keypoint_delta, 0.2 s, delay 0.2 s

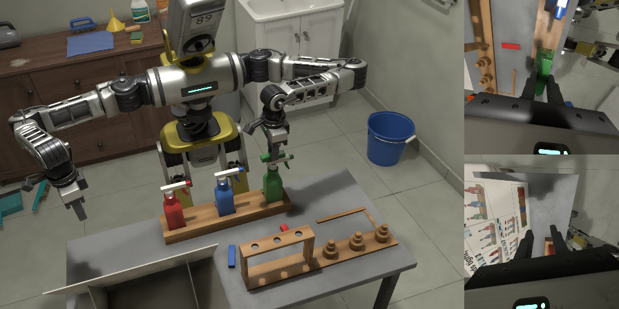R -462 819 714, 1 100 0, -52 0 86, 34. L 75 854 945, 0 100 -1, -27 0 96, 21. Base. Camera 1101, -4 67 74, 100 6 0

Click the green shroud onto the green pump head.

R500500500 L500505500501500496499500504 B500500500
